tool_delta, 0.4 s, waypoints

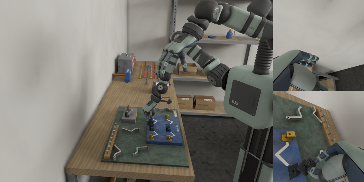R 89 650 1156, 9 99 5, -90 10 -43, 5, tips 13 27 104, 13 51 105, 6 38 53, -8 36 47. L 115 198 658, 0 100 0, 90 0 43, 81, tips 13 10 103, 18 -89 104, 3 -89 105, -11 -90 102. Base. Camera 1613, 1 38 93, 100 -2 0

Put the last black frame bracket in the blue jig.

R503450505504500449495t501510497i502490496m500500500r500500500 L500500500500500500500 B500500500
